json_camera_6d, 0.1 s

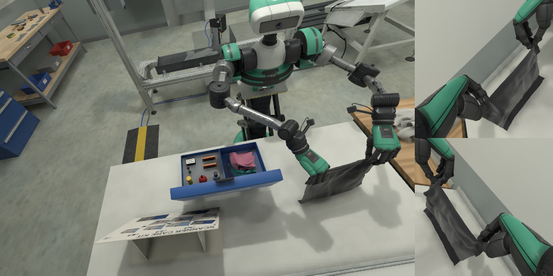R 405 147 713, 27 72 64, 57 41 -71, 0, tips 14 38 124, 21 50 125, 4 49 126, -13 47 121, -27 49 109. L 616 82 724, 10 77 63, 18 -63 75, 0, tips 16 -40 123, 21 -54 125, 4 -55 125, -12 -51 121, -28 -52 109. Base. Camera 1781, -14 -61 -78
{"right": {"position": [0.405, 0.147, 0.713], "rotation": [0.776, -0.557, 0.296, 0.568, 0.413, -0.711], "gripper": 0.000, "thumb": [0.014, 0.038, 0.124], "index": [0.021, 0.050, 0.125], "middle": [0.004, 0.049, 0.126], "ring": [-0.013, 0.047, 0.121], "little": [-0.027, 0.049, 0.109]}, "left": {"position": [0.616, 0.082, 0.724], "rotation": [-0.978, -0.041, 0.203, 0.183, -0.632, 0.753], "gripper": 0.000, "thumb": [0.016, -0.040, 0.123], "index": [0.021, -0.054, 0.125], "middle": [0.004, -0.055, 0.125], "ring": [-0.012, -0.051, 0.121], "little": [-0.028, -0.052, 0.109]}, "base": [0.000, 0.000, 0.000]}

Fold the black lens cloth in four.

{"right": {"position": [0.404, 0.146, 0.714], "rotation": [0.776, -0.557, 0.297, 0.568, 0.413, -0.711], "gripper": 0.000, "thumb": [0.016, 0.052, 0.119], "index": [0.020, 0.039, 0.121], "middle": [0.004, 0.044, 0.123], "ring": [-0.013, 0.047, 0.121], "little": [-0.027, 0.049, 0.109]}, "left": {"position": [0.615, 0.082, 0.724], "rotation": [-0.978, -0.041, 0.203, 0.183, -0.632, 0.753], "gripper": 0.000, "thumb": [0.017, -0.049, 0.119], "index": [0.020, -0.048, 0.123], "middle": [0.005, -0.052, 0.124], "ring": [-0.012, -0.050, 0.121], "little": [-0.028, -0.052, 0.109]}, "base": [0.000, 0.000, 0.000]}
